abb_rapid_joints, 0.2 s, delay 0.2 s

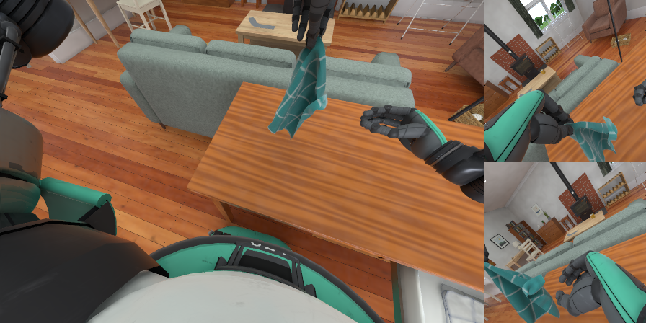R joints -19 75 4 122 157 -11 -12, 467 -195 972, 18 96 -24, 98 -18 0, 16, tips 15 33 123, 21 62 125, 4 65 125, -13 67 122, -27 68 109. L joints 108 34 -79 108 70 -75 60, 507 -17 1114, 8 -12 -99, -94 33 -12, 0, tips 14 -40 125, 21 -52 126, 4 -51 126, -13 -47 121, -27 -49 110. Torso joints 242. Base. Head 15 54. Camera 123 19 1276, 46 15 -87, 26 -97 -3
T_ROB_R: MoveAbsJ [-18.9,74.9,4.1,122.0,157.0,-11.2,-11.6], vmax, fine, tool0;
T_ROB_R: g_MoveTo 15.6;
T_ROB_R: Set_thumb [15.5,33.0,123.2];
T_ROB_R: Set_index [21.1,62.1,124.8];
T_ROB_R: Set_middle [4.2,65.1,125.1];
T_ROB_R: Set_ring [-12.8,66.5,121.7];
T_ROB_R: Set_little [-27.5,68.5,109.0];
T_ROB_L: MoveAbsJ [108.2,33.6,-79.4,108.4,69.7,-75.1,59.9], vmax, fine, tool0;
T_ROB_L: g_MoveTo 0.0;
T_ROB_L: Set_thumb [14.0,-40.1,125.5];
T_ROB_L: Set_index [21.2,-51.5,126.0];
T_ROB_L: Set_middle [4.2,-50.8,125.6];
T_ROB_L: Set_ring [-12.9,-47.2,121.4];
T_ROB_L: Set_little [-27.1,-49.0,109.7];
Set_torso [242.0];
Set_base [0.0,0.0,0.0];
Set_head [15.1,54.0];

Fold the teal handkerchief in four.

T_ROB_R: MoveAbsJ [-15.8,79.4,3.2,122.6,156.9,-12.1,-7.9], vmax, fine, tool0;
T_ROB_R: g_MoveTo 23.4;
T_ROB_R: Set_thumb [15.3,27.3,123.9];
T_ROB_R: Set_index [21.1,66.2,125.2];
T_ROB_R: Set_middle [4.2,66.1,125.1];
T_ROB_R: Set_little [-27.5,68.3,109.0];
T_ROB_L: MoveAbsJ [106.4,34.8,-77.4,104.9,76.6,-69.9,43.3], vmax, fine, tool0;
T_ROB_L: Set_thumb [16.8,-63.2,116.7];
T_ROB_L: Set_index [19.8,-38.7,121.1];
T_ROB_L: Set_middle [4.7,-45.7,123.3];
T_ROB_L: Set_ring [-12.8,-47.5,121.3];
T_ROB_L: Set_little [-27.0,-49.0,109.7];
Set_base [0.0,0.2,0.0];
